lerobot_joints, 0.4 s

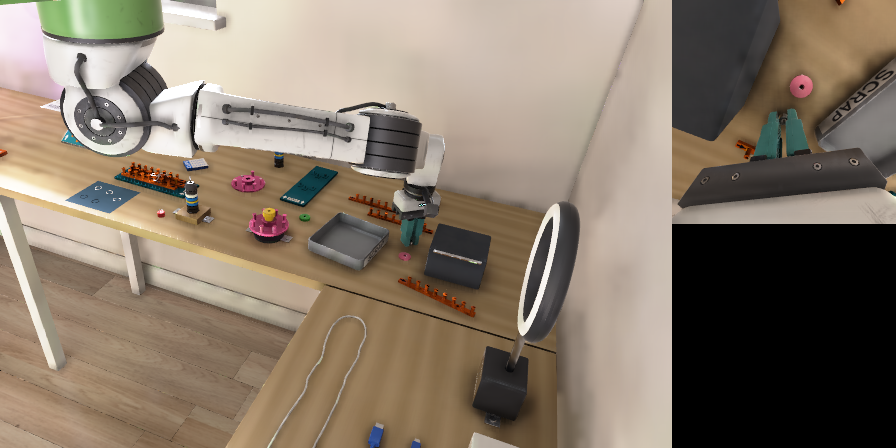R joints 52 86 -115 86 88 -65 -25, 889 -181 22, 0 0 -100, -87 50 0, 12. Torso joints 384. Base. Camera 7 -635 684, 66 51 -55, 64 -76 7
{"j1.pos": 51.7, "j2.pos": 86.3, "j3.pos": -114.7, "j4.pos": 85.6, "j5.pos": 87.8, "j6.pos": -65.2, "j7.pos": -24.7, "grip.pos": 13, "t1.pos": 383.7, "forward.pos": 0.0, "left.pos": 0.0, "turn_left.pos": 0.0}

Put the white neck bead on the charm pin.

{"j1.pos": 54.5, "j2.pos": 92.9, "j3.pos": -111.1, "j4.pos": 96.5, "j5.pos": 90.3, "j6.pos": -68.6, "j7.pos": -19.5, "grip.pos": 0, "t1.pos": 384.1, "forward.pos": 0.0, "left.pos": 0.0, "turn_left.pos": 0.0}
